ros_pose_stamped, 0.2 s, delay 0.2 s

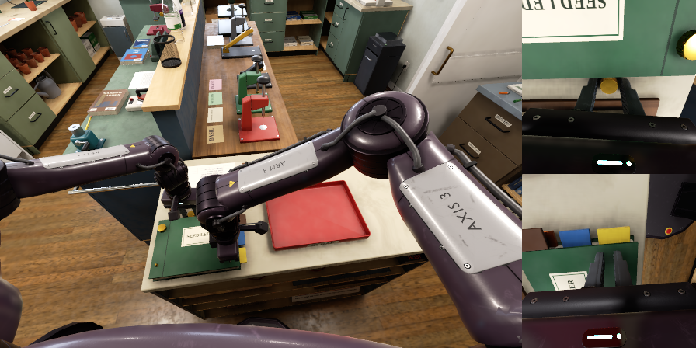R 346 107 46, 0 0 -100, -98 -21 0, 13. L 473 273 14, 0 0 -100, -10 100 0, 33. Base. Head 4 50. Camera 133 9 664, 63 5 -77, 7 -100 0
right_pose: {position: {x: 0.3458, y: 0.1073, z: 0.0460}, orientation: {x: 0.777, y: -0.630, z: 0.001, w: 0.002}}
right_gripper: {position: 0.0129}
left_pose: {position: {x: 0.4728, y: 0.2733, z: 0.0145}, orientation: {x: -0.048, y: 0.999, z: 0.002, w: 0.001}}
left_gripper: {position: 0.0327}
base: {forward: 0.0000, left: 0.0000, turn_left: 0.000}
head: {pan: 0.074, tilt: 0.880}

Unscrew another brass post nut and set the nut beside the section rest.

right_pose: {position: {x: 0.3458, y: 0.1073, z: 0.0457}, orientation: {x: 0.777, y: -0.630, z: 0.001, w: 0.002}}
left_pose: {position: {x: 0.4705, y: 0.2749, z: 0.0695}, orientation: {x: 0.105, y: 0.994, z: 0.001, w: 0.002}}
left_gripper: {position: 0.0357}
